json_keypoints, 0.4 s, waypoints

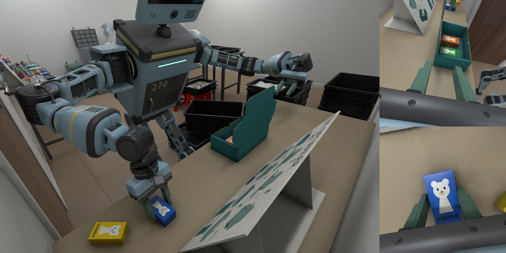R 570 -415 21, 26 1 -97, 8 -100 1, 48. L 597 261 171, -1 -89 -46, -100 2 0, 38. Base. Camera 886 -575 478, -64 59 -50, 70 71 -5
{"right": {"points": [539.8, -416.6, 136.8, 567.9, -381.2, 20.6, 573.1, -449.0, 21.1]}, "left": {"points": [598.5, 368.1, 226.3, 568.2, 261.9, 171.0, 626.2, 261.0, 171.3]}, "base": [0.0, 0.0, 0.000]}

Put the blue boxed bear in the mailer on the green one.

{"right": {"points": [539.5, -416.7, 137.3, 568.2, -385.8, 21.0, 572.4, -445.0, 21.5]}, "left": {"points": [597.9, 367.9, 226.4, 567.5, 261.7, 171.3, 625.6, 260.8, 171.6]}, "base": [0.0, -0.2, 0.000]}
